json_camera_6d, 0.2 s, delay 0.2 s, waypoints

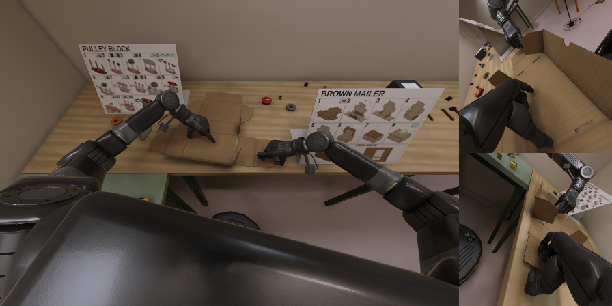R 171 39 669, -12 48 87, -96 -28 3, 29, tips 16 16 107, 16 77 107, 6 44 75, -10 40 66, -22 39 60. L -128 -65 715, 1 50 87, -98 -16 11, 73, tips 15 14 122, 15 -103 124, 6 -44 74, -10 -40 66, -21 -39 59. Base. Head 14 59. Camera 596, 0 -51 -86
{"right": {"position": [0.171, 0.039, 0.669], "rotation": [-0.257, 0.834, -0.488, -0.959, -0.281, 0.025], "gripper": 0.029, "thumb": [0.016, 0.016, 0.107], "index": [0.016, 0.077, 0.107], "middle": [0.006, 0.044, 0.075], "ring": [-0.010, 0.040, 0.066], "little": [-0.022, 0.039, 0.060]}, "left": {"position": [-0.128, -0.065, 0.715], "rotation": [-0.194, 0.852, -0.486, -0.981, -0.161, 0.109], "gripper": 0.073, "thumb": [0.015, 0.014, 0.122], "index": [0.015, -0.103, 0.124], "middle": [0.006, -0.044, 0.074], "ring": [-0.010, -0.040, 0.066], "little": [-0.021, -0.039, 0.059]}, "base": [0.000, 0.000, 0.000], "head": [0.238, 1.038]}

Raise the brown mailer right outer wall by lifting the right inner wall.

{"right": {"position": [0.162, 0.040, 0.674], "rotation": [-0.264, 0.833, -0.486, -0.958, -0.286, 0.030], "gripper": 0.029, "thumb": [0.016, 0.017, 0.106], "index": [0.016, 0.078, 0.107], "middle": [0.006, 0.044, 0.075], "ring": [-0.010, 0.040, 0.067], "little": [-0.021, 0.039, 0.060]}, "left": {"position": [-0.128, -0.053, 0.728], "rotation": [-0.198, 0.844, -0.499, -0.980, -0.171, 0.099], "gripper": 0.058, "thumb": [0.012, 0.007, 0.123], "index": [0.017, -0.091, 0.127], "middle": [0.006, -0.044, 0.074], "ring": [-0.010, -0.041, 0.065], "little": [-0.021, -0.039, 0.060]}, "base": [0.000, 0.000, 0.001], "head": [0.247, 1.020]}
